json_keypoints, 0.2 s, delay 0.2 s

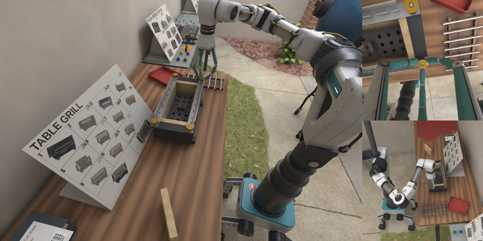R 516 -188 1000, 0 0 -100, -53 -85 0, 26, tips 0 -19 198, 17 10 199, -17 10 199. Base. Camera 362 583 1462, 22 -68 -70, -94 -34 3
{"arm": {"points": [516.9, -187.9, 1119.6, 528.7, -167.9, 999.6, 504.0, -207.2, 999.6], "thumb": [0.0, -19.1, 198.2], "index": [17.2, 9.9, 199.5], "middle": [-17.4, 9.6, 199.0]}, "base": [0.0, 0.0, 0.000]}

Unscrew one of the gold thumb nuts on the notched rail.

{"arm": {"points": [516.7, -188.6, 1130.5, 543.7, -180.5, 1010.5, 489.3, -195.3, 1010.5], "thumb": [0.0, -24.0, 198.7], "index": [21.4, 12.7, 199.9], "middle": [-21.2, 12.7, 199.7]}}
